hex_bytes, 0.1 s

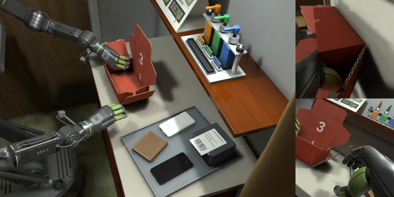R -121 911 768, 43 73 53, 63 -66 40, 56, tips 15 11 124, 21 82 125, 4 82 125, -13 82 121, -28 85 109. L -95 948 1115, 76 58 29, -36 0 93, 0, tips 16 -36 125, 21 -49 125, 4 -50 124, -13 -49 121, -28 -49 109. Base. Camera 1781, 1 72 69, 100 -1 0

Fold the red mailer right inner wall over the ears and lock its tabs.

7C58938BB7FC7F97FA6C28008008008008008008008008008008008008008008008007FE805800800800FEB800800800800800800800800800800800800800800800800800800
